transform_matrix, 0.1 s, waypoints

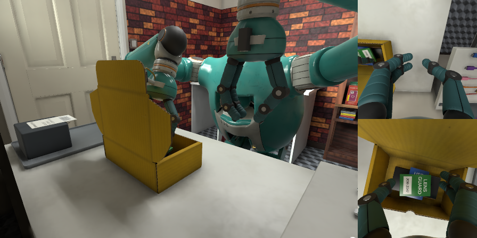R 587 11 81, 43 4 -90, 26 -96 8, 92, tips 0 -55 146, 12 54 147, -12 54 147. L 529 230 160, 0 1 -100, 1 100 1, 19, tips 0 19 145, 12 -18 146, -12 -18 147. Base. Camera 851 371 252, -69 -66 -30, -69 72 -2
right matrix: 0.863 0.260 0.432 0.587 0.270 -0.962 0.041 0.011 0.427 0.081 -0.901 0.081; gripper: 0.092; thumb: 0.000 -0.055 0.146; index: 0.012 0.054 0.147; middle: -0.012 0.054 0.147
left matrix: -1.000 0.007 0.004 0.529 0.007 1.000 0.009 0.230 -0.004 0.009 -1.000 0.160; gripper: 0.019; thumb: 0.000 0.019 0.145; index: 0.012 -0.018 0.146; middle: -0.012 -0.018 0.147
base: 0.000 0.000 0.000

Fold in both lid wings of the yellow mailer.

right matrix: 0.864 0.264 0.430 0.586 0.271 -0.961 0.047 0.011 0.425 0.076 -0.902 0.129; gripper: 0.093; index: 0.012 0.055 0.147
left matrix: -1.000 0.000 0.005 0.529 0.000 1.000 0.009 0.230 -0.005 0.009 -1.000 0.160; index: 0.012 -0.017 0.146
